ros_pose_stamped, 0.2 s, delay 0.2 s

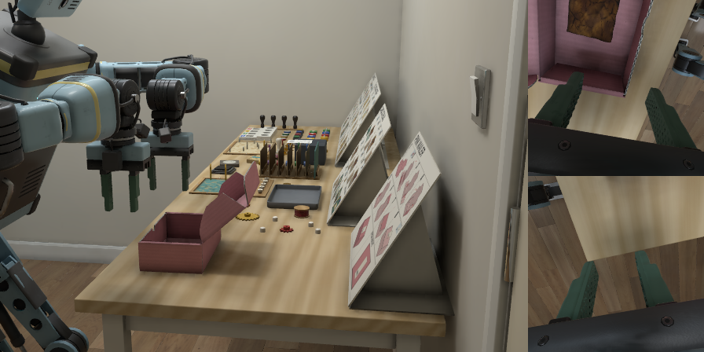R 380 -202 172, 0 -1 -100, 100 0 0, 40. L 401 50 148, 1 0 -100, -100 -1 -1, 66. Base. Camera 830 -1365 533, -14 96 -24, 99 14 0
right_pose: {position: {x: 0.3804, y: -0.2016, z: 0.1723}, orientation: {x: 0.707, y: 0.707, z: -0.002, w: 0.004}}
right_gripper: {position: 0.0399}
left_pose: {position: {x: 0.4013, y: 0.0495, z: 0.1476}, orientation: {x: -0.710, y: 0.704, z: -0.003, w: 0.002}}
left_gripper: {position: 0.0659}
base: {forward: 0.0000, left: 0.0000, turn_left: 0.000}

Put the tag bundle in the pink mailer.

right_pose: {position: {x: 0.3802, y: -0.2017, z: 0.1719}, orientation: {x: 0.707, y: 0.707, z: -0.002, w: 0.004}}
left_pose: {position: {x: 0.3866, y: 0.1474, z: 0.1678}, orientation: {x: -0.705, y: 0.710, z: -0.002, w: 0.001}}
base: {forward: -0.0001, left: -0.0001, turn_left: 0.000}
